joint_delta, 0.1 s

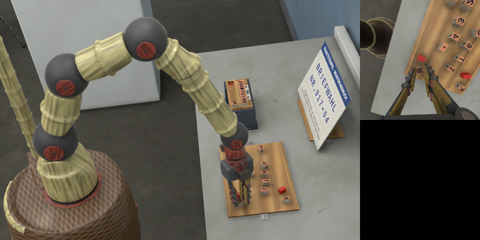R joints 20 23 38 96 0 23 68, 509 -171 36, 0 0 -100, 100 3 0, 21. Torso joints 278. Camera 6 -1232 1385, 24 73 -64, 90 -41 -13

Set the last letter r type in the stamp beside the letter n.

R500490496505500509500492
